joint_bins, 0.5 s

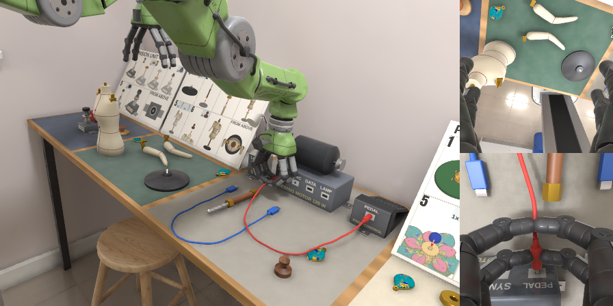R joints 4 19 19 39 152 97 72, 543 -223 34, -6 2 -100, 27 96 0, 0, tips 19 -7 131, 18 4 131, -18 10 129, -18 -11 130. L joints 0 6 56 57 105 165 -166, 549 200 302, 0 0 -100, 0 -100 0, 126, tips 18 74 147, 18 -74 147, -18 -74 147, -18 74 147. Torso joints 830. Base. Camera -193 -499 434, 81 45 -38, 50 -86 6

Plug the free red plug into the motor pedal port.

129 143 118 116 131 120 130 0 128 128 128 128 128 128 128 128 128 128 128 128 128 130 126 128 129 127 129 255 128 128 128 128 128 128 128 128 128 128 128 128 128 128 128 128
